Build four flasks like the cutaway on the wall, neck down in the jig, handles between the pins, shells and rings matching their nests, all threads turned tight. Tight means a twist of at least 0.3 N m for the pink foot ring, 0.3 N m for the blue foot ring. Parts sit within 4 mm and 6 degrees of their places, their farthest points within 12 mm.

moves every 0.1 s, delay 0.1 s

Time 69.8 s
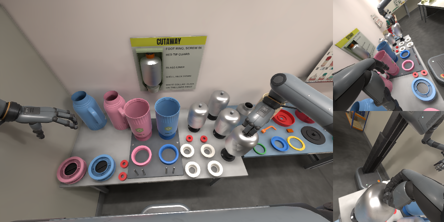C552 R590639328501600501422501438007t517537623i525560625m506559624r487540559e619575261 L393625321500600499410500457096t517513622i529394623m506393624r482393621e379589228

R464503470499484500500e502499493
R465508469499484500500r500501499e500502496
R468509473499484501500e499505498
R473508477500485501500
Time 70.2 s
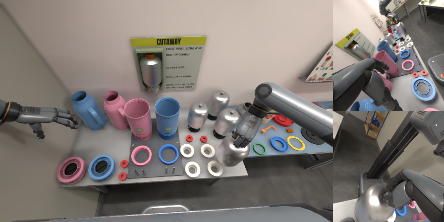C552 R576641316500600501439501421007t517537623i525560624m506559624r487542558e620575258 L393625321500600499410500457096t517513622i529394623m506393624r482393621e379589228

R479505483500488500500
R485503487500491500500
R491502492500494500500
R495500495499497501500
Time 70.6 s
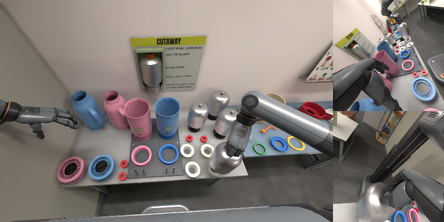C552 R567643309500600501453501412007t517537623i525560624m506559624r487542557e619577258 L393625321500600499410500457096t517513622i529394623m506393624r482393621e379589228

R498499498
R499499500500499500500
hold
hold
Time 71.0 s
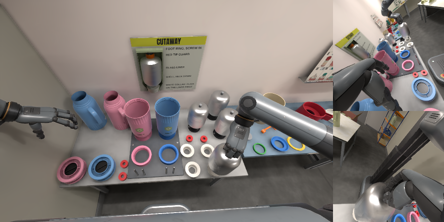C552 R566644308500600501455501411007t517537623i525560624m506559624r487542557e619578258 L393625321500600499410500457096t517513622i529394623m506393624r482393621e379589228

hold
hold
hold
hold
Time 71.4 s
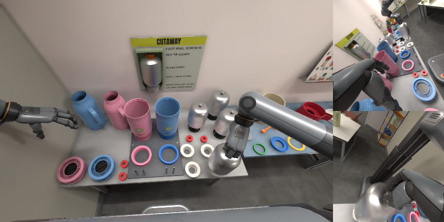C552 R566644308500600501455501411007t517537623i525560624m506559624r487542557e619578259 L393625321500600499410500457096t517513622i529394623m506393624r482393621e379589228

R501502500
R502505501
R502506501
R502506501
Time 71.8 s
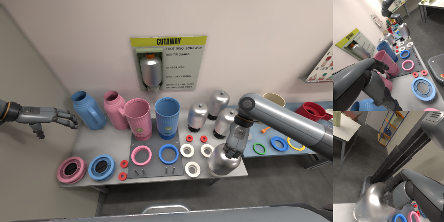C552 R567645309500600501455501411007t517537623i525560624m506559624r487542557e619579259 L393625321500600499410500457096t517513622i529394623m506393624r482393621e379589228

R501508501
R500510500
R500507500
hold
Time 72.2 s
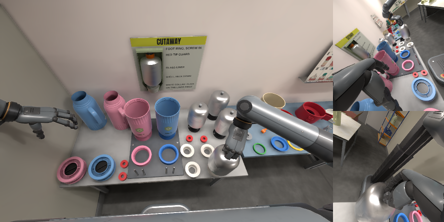C552 R567650309500600501455500411007t517537623i525560624m506559624r487542557e618581259 L393625321500600499410500457096t517513622i529394623m506393624r482393621e379589228

hold
hold
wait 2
R500503500
R500508500
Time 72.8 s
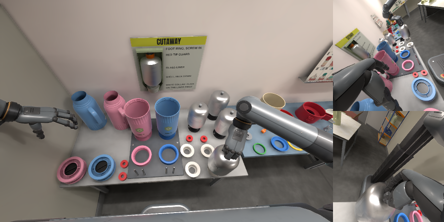C552 R567650309500600501455501411007t517537623i525560624m506559624r487542557e617581259 L393625321500600499410500457096t517513622i529394623m506393624r482393621e379589228

R500510501
R500509501
R499508500
R499509498
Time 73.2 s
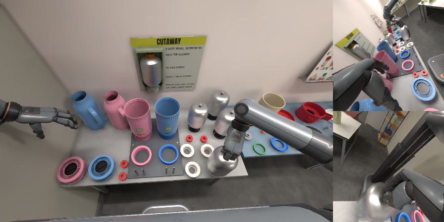C552 R567654310500600501455501411006t517537623i525560624m506559624r487542557e616583259 L393625321500600499410500457096t517513622i529394623m506393624r482393621e379589228

R500511498
R501512499
R501512499
hold
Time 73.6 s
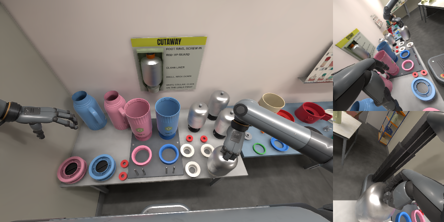C552 R568654311501600502455502411006t517537623i525560624m506559624r487542557e617583260 L393625322501600500410500457096t517513622i529394623m506393624r482393621e380589229

hold
R500512499
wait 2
R500506499
R500498499
R500489499
R500478500499502500500
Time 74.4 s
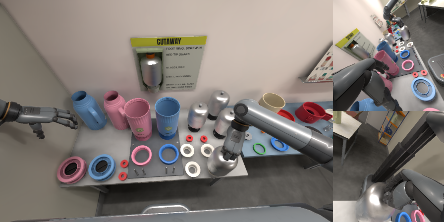C552 R567654310500600501455501411006t517537623i525560624m506559624r487542557e617583259 L393625321500600499410500457096t517513622i529394623m506393624r482393621e380589228

R499464499500507500500
R499455499500511501500
R499450499499514501500
R498448501499515501500
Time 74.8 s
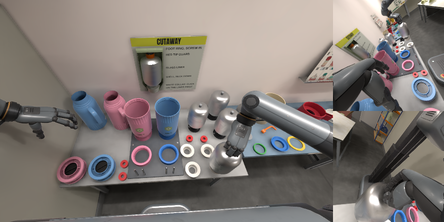C552 R567641309500600501447500415006t517537623i525560624m506559624r487542557e620576257 L393624321500600499410500457096t517513622i529394623m506393624r482393621e380589228

R495448504500515501500
R491448506500515500500
R485450507499515500500e503480502
R480452510499514501500e501484507
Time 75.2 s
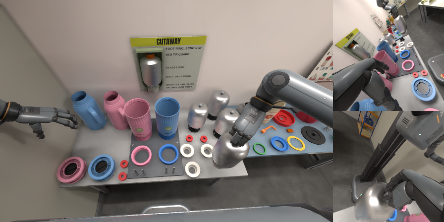C552 R565618310499600501429500429006t517537623i525560624m506559624r487542557e623565254 L393624321500600499410500457096t517513622i529394623m506393624r482393621e379589228

R475456513499513501500e498492514
R471460516500513501500e495498520
R466465519500513501500e493502525
R463469520500513501500
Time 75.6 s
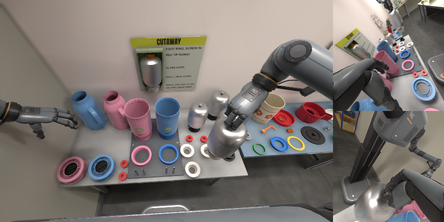C552 R555599316499600500416499445006t517537623i525560624m506559624r487542557e623560260 L393625321500600499410500457096t517513622i529394623m506393624r482393621e379589228

R460474522500513501500
R458479522500512501500
R456482523500512501500
R456484524500512501500
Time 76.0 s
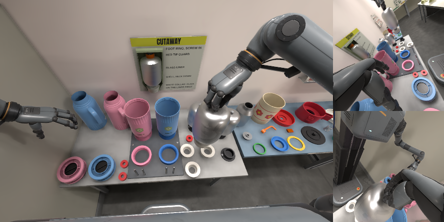C552 R538588325498600500408498462006t517537623i525560624m506559624r487542557e617563274 L393624321500600499410500457096t517513622i529394623m506393624r482393621e379589228

R455486524501511501500
R455486524501511501500
R455486524501511501500
R456486524501510501500
